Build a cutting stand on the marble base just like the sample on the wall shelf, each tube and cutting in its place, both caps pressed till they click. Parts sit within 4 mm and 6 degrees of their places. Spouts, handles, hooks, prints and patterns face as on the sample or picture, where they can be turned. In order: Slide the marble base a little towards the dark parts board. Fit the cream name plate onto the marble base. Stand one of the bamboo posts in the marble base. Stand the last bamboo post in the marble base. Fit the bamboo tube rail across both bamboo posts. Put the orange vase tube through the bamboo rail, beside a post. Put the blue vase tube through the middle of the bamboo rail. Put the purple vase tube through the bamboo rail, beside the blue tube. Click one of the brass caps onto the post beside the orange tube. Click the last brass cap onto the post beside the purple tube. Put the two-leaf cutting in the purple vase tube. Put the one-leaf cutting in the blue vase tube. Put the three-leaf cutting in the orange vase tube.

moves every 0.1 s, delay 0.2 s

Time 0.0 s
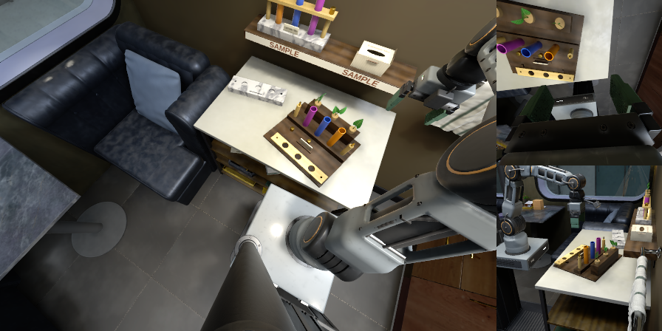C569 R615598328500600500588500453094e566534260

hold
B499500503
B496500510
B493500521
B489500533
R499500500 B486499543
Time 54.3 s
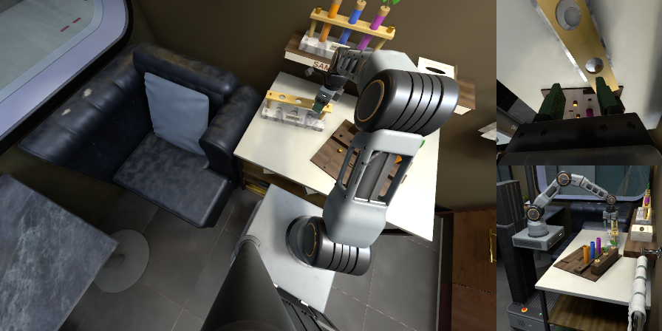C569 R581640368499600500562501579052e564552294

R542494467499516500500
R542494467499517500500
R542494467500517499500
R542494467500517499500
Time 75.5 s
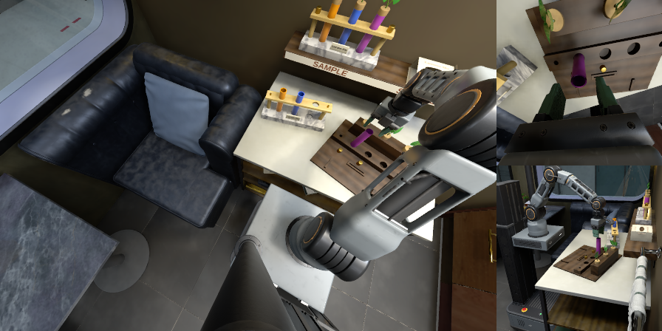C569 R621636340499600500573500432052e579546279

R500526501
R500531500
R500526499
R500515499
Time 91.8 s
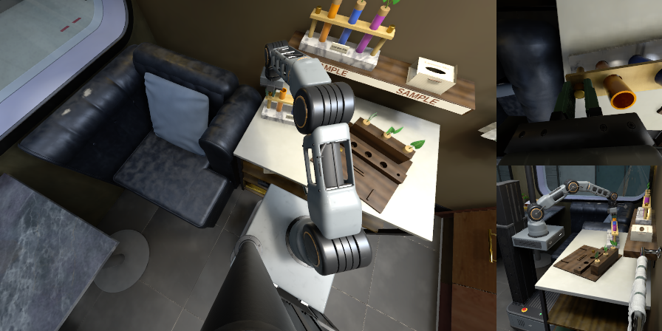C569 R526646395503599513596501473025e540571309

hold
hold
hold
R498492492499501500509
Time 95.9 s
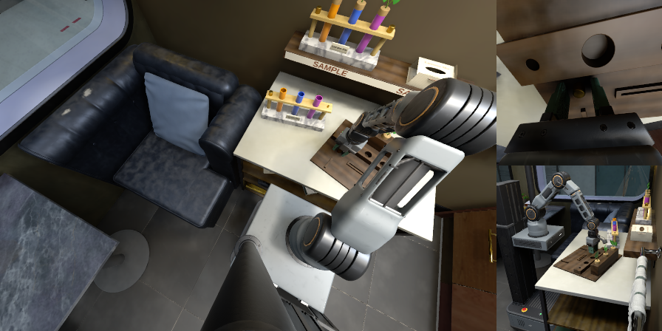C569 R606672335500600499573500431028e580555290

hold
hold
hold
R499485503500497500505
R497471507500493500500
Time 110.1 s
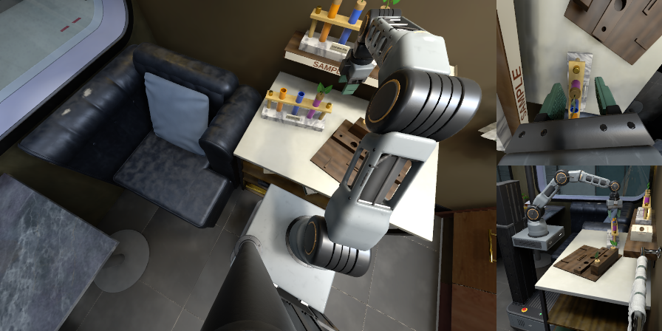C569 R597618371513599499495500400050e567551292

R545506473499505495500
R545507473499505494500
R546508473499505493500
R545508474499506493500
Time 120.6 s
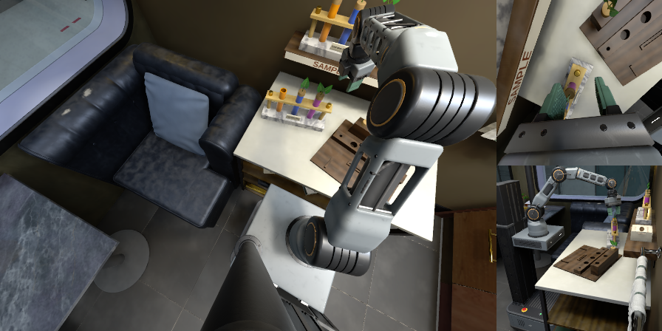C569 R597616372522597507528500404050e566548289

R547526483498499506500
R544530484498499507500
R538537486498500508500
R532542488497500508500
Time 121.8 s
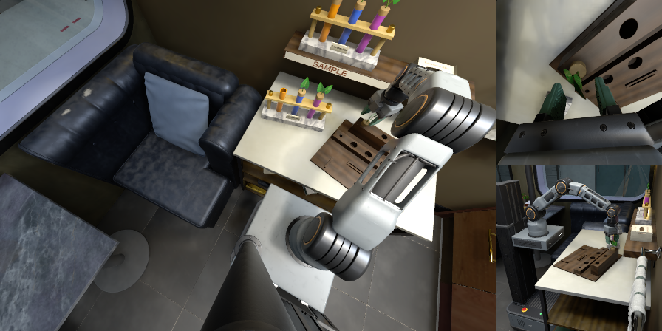C569 R629646360499600500530500405050e587563295

R500522500
R501517500
R500510500
hold
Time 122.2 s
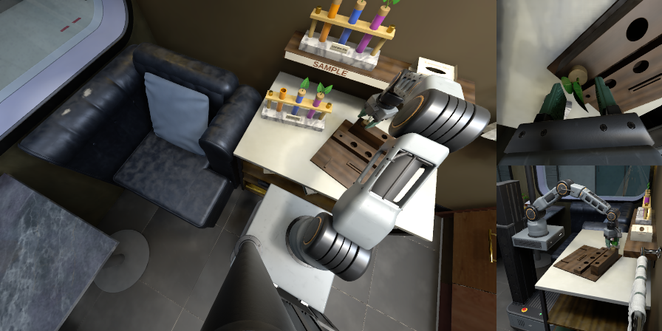C569 R629654361499600500530500405050e588567297

hold
R500500500500500500477
hold
hold
hold
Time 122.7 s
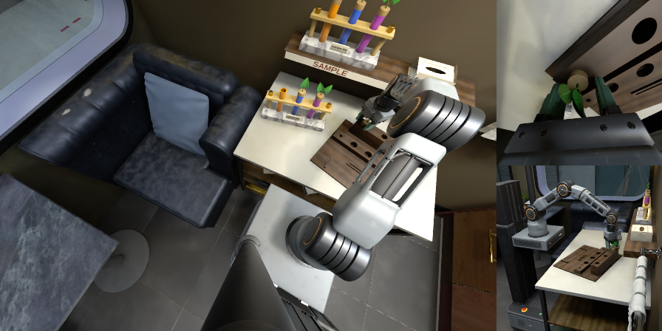C569 R629655361499600500530500405050e588567297

hold
hold
hold
hold
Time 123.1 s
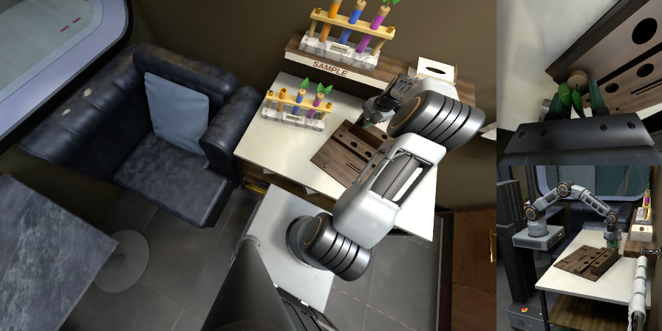C569 R629655361499600500530500405029e588567297

R500484500
R500469500
R500464500500498500500
R499470500500495500500
R497476500500490500500
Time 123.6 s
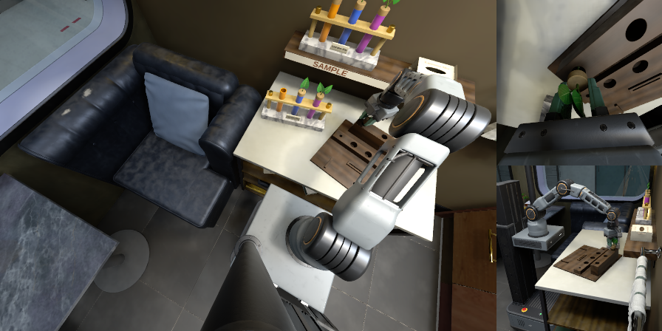C568 R629647361499600500530500405029e587563295

R493480500500485500500
R488483501499482500500
R483484502499481500500
R478485503500481500500
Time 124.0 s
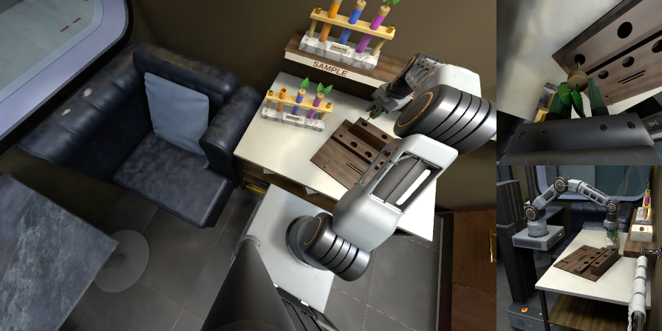C569 R627637361499600500546500411029e584559292

R473486503500481500500
R467487504500482500500
R463488504500482500500
R458489505500482500500
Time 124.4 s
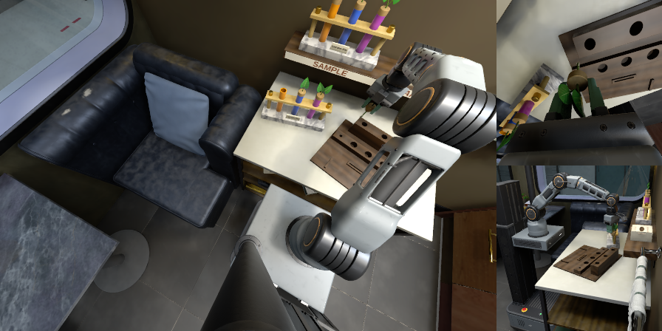C569 R617631362500600500569500428029e578554290

R454489505500482501500
R457491505500482501500
R460493504500482500500
R463494504500482500500
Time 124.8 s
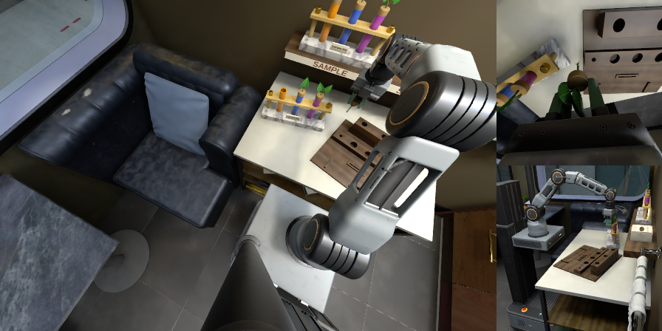C569 R598626364499600500586500449029e569549288

R464493505500482500500
R464494504500482500500
R463494504500482501500
R464493504500482501500
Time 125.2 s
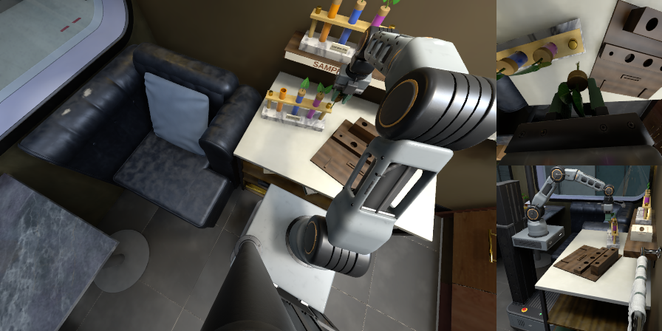C569 R582623366500600500596500474029e563546287

R464493504500482500500
R462493505500482500500
R461494505500482500500
R463494507500481500500
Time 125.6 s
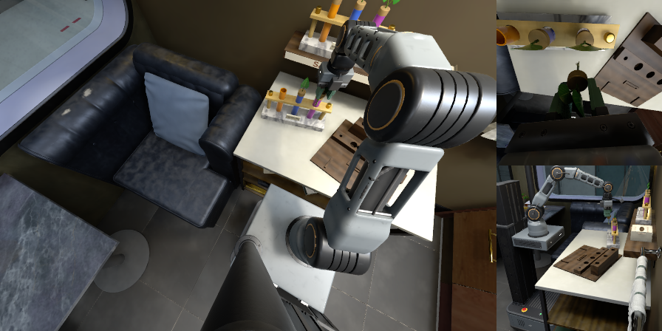C569 R566620367500600500600500501029e557545287

R466495508500482500500
R470496510499482501500
R473498512500482501500
R479499513500482500500
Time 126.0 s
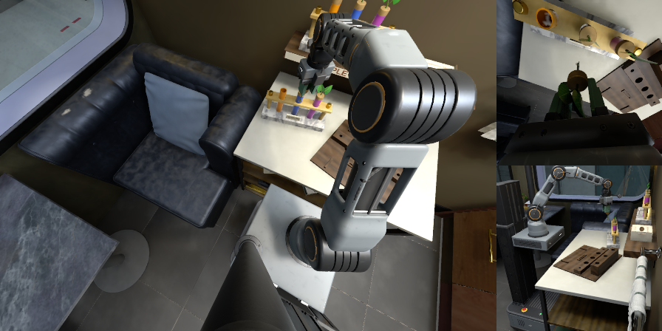C569 R551618370500600500596500528029e551547289

R482499514500481500500
R487500517500482500500
R491502518500482500500
R495504519500481500500
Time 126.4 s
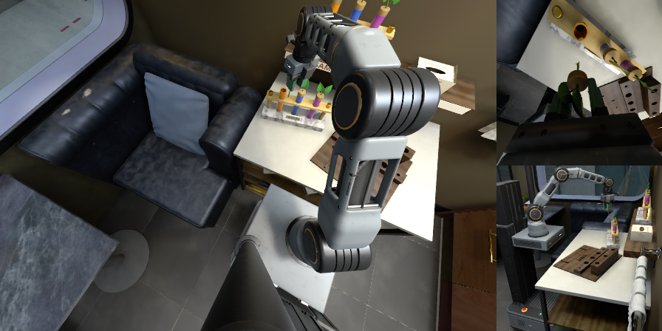C569 R542617376500600499585501553029e548552294

R499505521500482500500
R504505521500483500500
R506505519501485501500
R505503512501491501500
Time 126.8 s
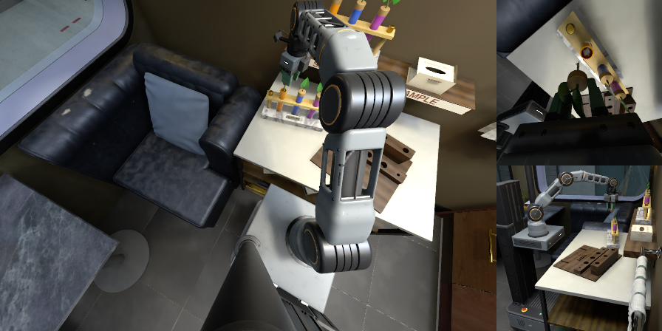C569 R540619385500600499567501574029e548560302

R502501504500497500500
hold
hold
R500515500500500500496
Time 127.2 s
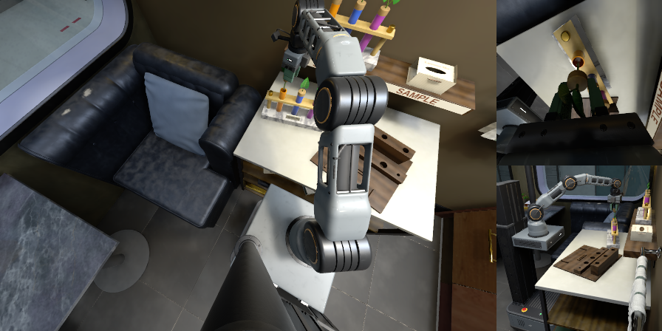C569 R542620389500600499558501581029e548563305

R500528500
R500531500
R500526500
R500520499
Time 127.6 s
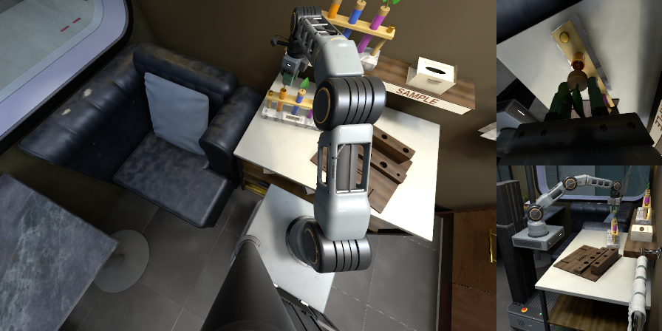C569 R542628389500600499558501581029e548565306

R500517499
R500515500
R500515500
R501515500
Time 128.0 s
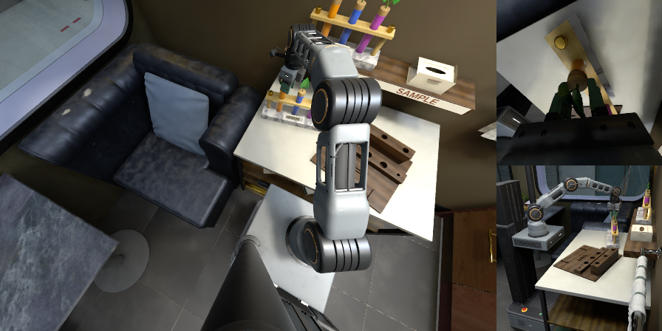C568 R542636389499600500558501581029e548566307

R501515499
hold
hold
R501507499498500498490
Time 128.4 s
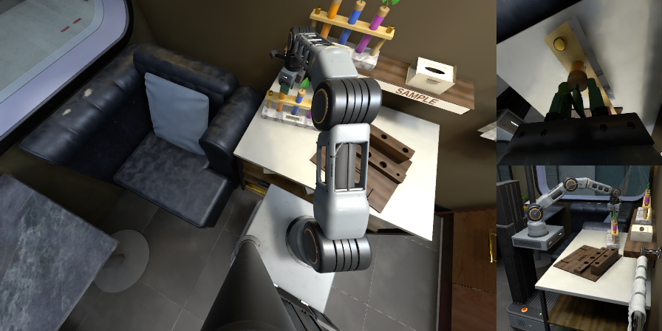C568 R542636390498600502558500581029e548566307

R501501500498500498511
R500500500498500499500
hold
hold
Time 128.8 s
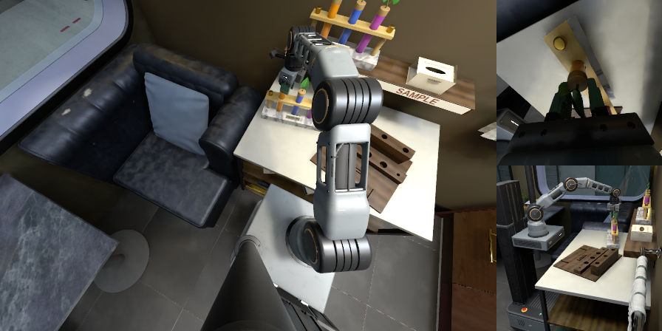C569 R542636389500600500558500581028e548566307

hold
hold
hold
hold
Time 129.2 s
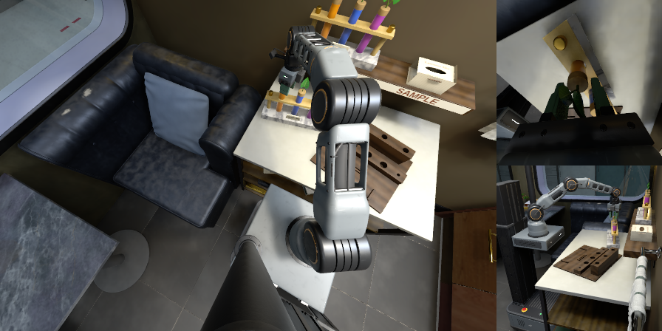C569 R542636389500600500558500581039e548566307

R500485500
R500468500500500500531
R501455499
R502451496
R506458484
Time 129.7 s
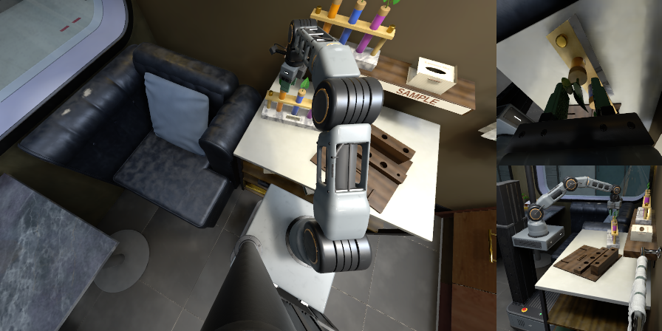C569 R542627389500600500558500581039e548563305

R511468471
R512480467
R510492473
R506499485
